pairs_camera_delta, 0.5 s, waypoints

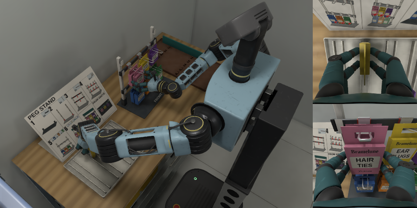R -91 -130 1429, -82 -28 50, 55 -65 53, 75, tips 19 -46 131, 19 46 131, -19 46 131, -19 -46 131. L -342 213 1324, -21 50 84, 59 -62 52, 17, tips 19 17 131, 19 -17 131, -19 -17 131, -19 17 131. Base. Camera 2015, 0 -63 -77

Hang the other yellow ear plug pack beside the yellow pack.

R: position x=+27 y=+13 z=-10 grip=+1 thumb thumb_x=+0 thumb_y=+0 thumb_z=+0 ring ring_x=+0 ring_y=+0 ring_z=+0 | L: position x=+0 y=+0 z=+0 grip=-15 thumb thumb_x=+0 thumb_y=-5 thumb_z=-2 index index_x=+0 index_y=+10 index_z=-4 middle middle_x=+0 middle_y=+11 middle_z=-4 ring ring_x=+0 ring_y=-10 ring_z=-4 | base forward=+0 left=+0 turn_left=+0.0
